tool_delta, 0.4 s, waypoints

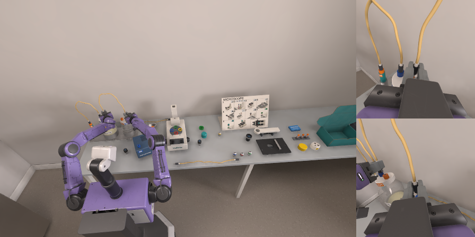R -505 946 1094, -67 14 73, 74 0 67, 14. L -680 905 1086, -53 14 84, 84 0 54, 14. Base. Camera 1185, -4 68 73, 100 6 0

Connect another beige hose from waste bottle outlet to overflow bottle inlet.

R497500502500500499486 L497500502500500500486 B500500500
